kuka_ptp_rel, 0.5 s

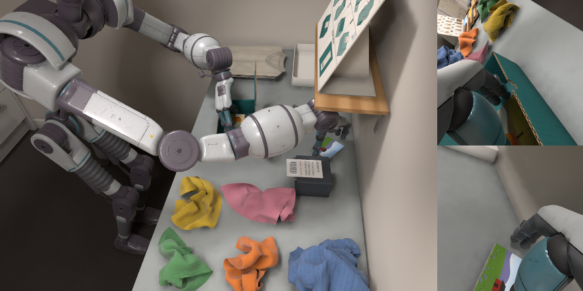R joints 83 10 -52 54 61 -59 -24, 929 44 839, 1 0 -100, 62 79 1, 119, tips 21 -13 152, 30 129 154, 6 129 155. L joints 41 47 -35 126 58 -64 -45, 561 120 837, 37 2 -93, -6 100 0, 112, tips 21 8 153, 30 -124 155, 6 -124 155. Torso joints 473. Base. Camera 774 -873 1728, -19 68 -71, 98 21 -7

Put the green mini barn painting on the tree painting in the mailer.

R: PTP_REL {A1 -0.57, A2 -0.24, A3 0.08, A4 -0.86, A5 0.27, A6 0.67, A7 -1.39}
L: GRIP(111.8)
